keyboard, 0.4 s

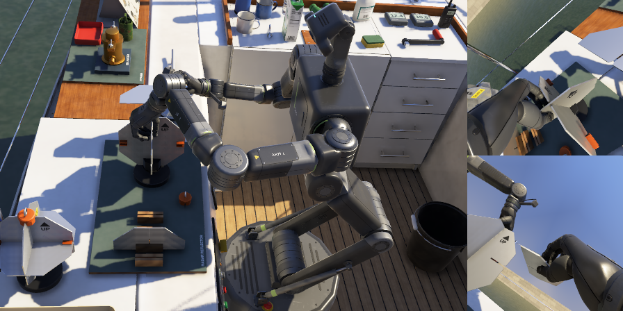R -98 1150 1478, -82 19 -53, -11 -98 -18, 0, tips 17 35 125, 21 46 116, 5 46 113, -11 44 113, -22 45 101. L -136 1135 1249, 22 97 5, 98 -22 -2, 1, tips 15 -30 125, 21 -47 117, 5 -46 111, -12 -46 113, -22 -48 102. Base. Camera 1359, 8 69 72, 99 -11 0

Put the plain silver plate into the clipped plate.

L> d2 r47 s3 k2 q1 j1 z38 thumb 0 11 -1 index 0 -25 7 middle -1 -24 12 ring 0 -22 7 little -3 -22 6
